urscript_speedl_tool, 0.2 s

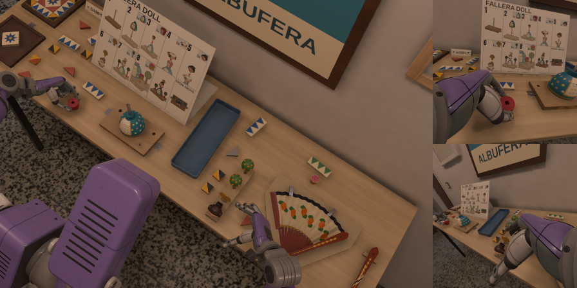R 121 1227 375, -66 71 25, 35 0 94, 96, tips 15 -12 123, 21 106 124, 4 106 125, -13 107 122. L -392 1345 821, 57 77 -29, -44 0 -90, 18, tips 15 -22 124, 16 -67 125, 7 -44 63, -10 -42 56. Base. Camera 1383, 5 89 45, 100 -6 0

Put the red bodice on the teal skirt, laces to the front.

speedl(in_tool([0.000, 0.000, 0.000, 0.00, 0.00, 0.00]), a=5) # right
rq_move(0) # right
set_thumb([0.000, 0.000, 0.000]) # right
set_index([0.000, 0.000, 0.000]) # right
set_middle([0.000, 0.000, 0.000]) # right
set_ring([0.000, 0.000, 0.000]) # right
speedl(in_tool([0.077, -0.002, -0.062, 0.03, 0.00, -0.03]), a=5) # left
rq_move(247) # left
set_thumb([0.000, 0.000, 0.000]) # left
set_index([0.000, 0.000, 0.000]) # left
set_middle([0.000, 0.000, 0.000]) # left
set_ring([0.000, 0.000, 0.000]) # left
set_base([0.000, 0.000, 0.00])
